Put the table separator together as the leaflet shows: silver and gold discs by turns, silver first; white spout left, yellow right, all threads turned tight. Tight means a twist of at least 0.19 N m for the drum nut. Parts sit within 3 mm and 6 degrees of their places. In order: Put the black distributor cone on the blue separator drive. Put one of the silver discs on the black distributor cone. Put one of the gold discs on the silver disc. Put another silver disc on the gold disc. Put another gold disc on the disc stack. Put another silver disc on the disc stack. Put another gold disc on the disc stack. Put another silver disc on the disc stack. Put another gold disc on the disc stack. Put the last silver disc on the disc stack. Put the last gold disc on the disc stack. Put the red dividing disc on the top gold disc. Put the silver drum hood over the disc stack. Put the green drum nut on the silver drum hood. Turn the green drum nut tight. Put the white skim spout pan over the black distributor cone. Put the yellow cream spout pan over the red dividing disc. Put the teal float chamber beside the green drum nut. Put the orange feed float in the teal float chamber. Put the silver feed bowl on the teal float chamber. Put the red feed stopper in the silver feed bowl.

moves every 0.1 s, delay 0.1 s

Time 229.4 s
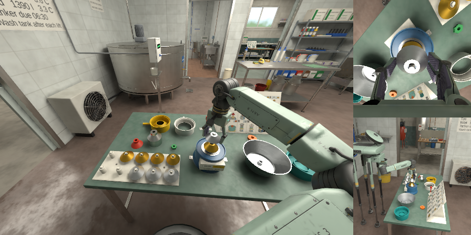C535 R545605355500600500427500568074e585560275

hold
hold
R500500500
hold
R500502500
R500509500
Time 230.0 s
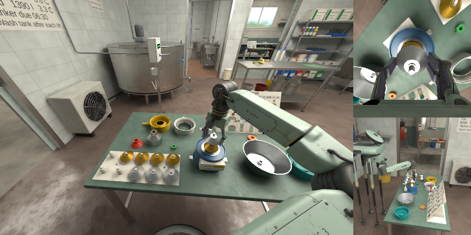C535 R545606355500600500427500568074e585560275

R500518500
R500524500
R500525500
R500519500
R500513500
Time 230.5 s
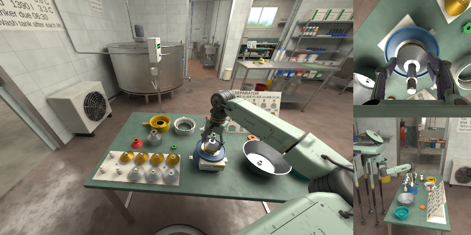C535 R545617355500600500427500568074e586566275

hold
R500502499
R500500500
hold
R500500500500501500512
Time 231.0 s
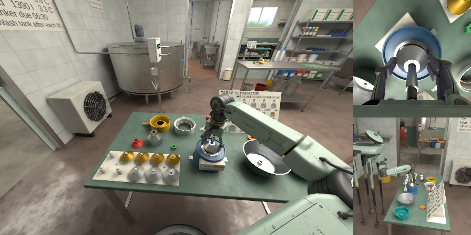C535 R545618355500600500427500568074e586566275

hold
hold
hold
R500498500
R500487500
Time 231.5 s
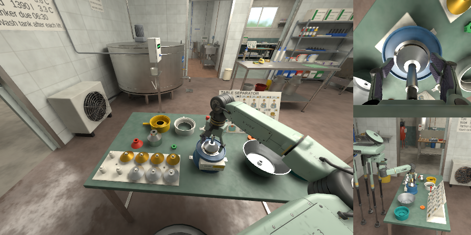C535 R545618355500600500427500569086e587566275

R498474500
R487465500
R474463501
R460471501
R451483500
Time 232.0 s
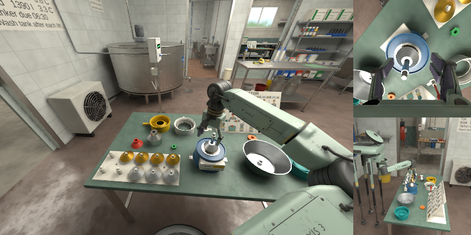C535 R538604355500600500427500569086e584560277

R447492500
R445496500500499500500
R445499501
R444501501e478489529
R444503500
